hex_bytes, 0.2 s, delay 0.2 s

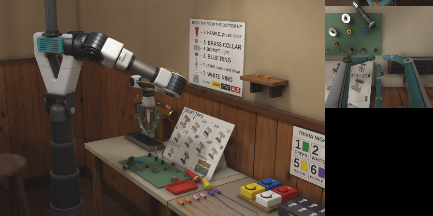R -78 734 2299, 0 100 0, -5 0 100, 26, tips 0 -19 199, 17 10 200, -17 10 199. Base. Camera 882, 0 25 97, 100 0 0

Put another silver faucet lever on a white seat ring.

77E6FB87F800800800D9F800800800800800800800800800800800800
